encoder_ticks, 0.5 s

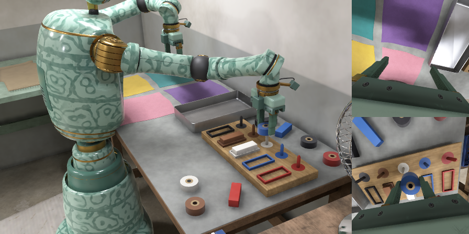R joints 84 10 69 74 63 136 51, 476 -593 110, -1 0 -100, 0 -100 0, 45. L joints 115 7 -88 102 -112 110 -120, 411 -38 201, 0 0 -100, 0 -100 0, 110. Torso joints 253. Base. Camera -164 -1427 689, 33 83 -45, 91 -41 -8
3002,2165,2837,2895,2762,3595,2627,45,3353,2131,1041,3211,768,3299,680,110,253,0,0,2048

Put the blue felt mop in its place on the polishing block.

2996,2168,2824,2867,2775,3593,2657,40,3347,2135,1033,3190,770,3294,656,110,253,0,-65,2049
